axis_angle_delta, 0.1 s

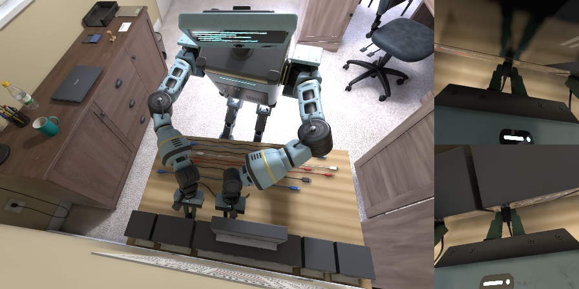R 721 -16 62, 49 10 -87, 22 -98 1, 19. L 684 143 63, 49 10 -86, 20 -98 0, 19. Base. Camera 812 218 932, -44 -25 -86, -37 93 -8

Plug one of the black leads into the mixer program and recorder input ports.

right position: -0.2 0.0 0.0; rotation: 0.29 0.96 0.00 0.5; gripper: 3.4
left position: -0.3 0.0 0.0; gripper: 3.4
base: 0.0 0.0 0.0
